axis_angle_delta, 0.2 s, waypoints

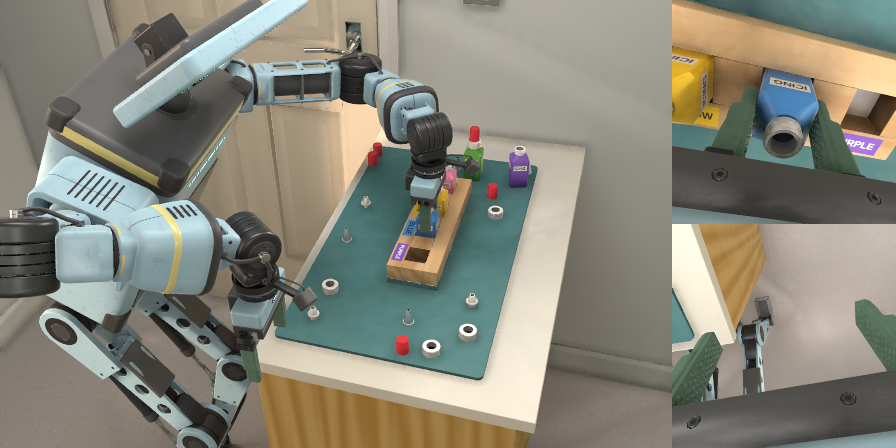R 385 -314 181, 0 0 -100, 0 -100 0, 110. L 552 185 84, 0 0 -100, -6 -100 0, 41. Base. Camera 775 -1111 1074, -25 76 -60, 96 27 -6

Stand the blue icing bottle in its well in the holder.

right position: 0.0 0.0 0.0
left position: -0.1 0.0 -0.3; gripper: 3.9
base: 0.0 0.0 0.0
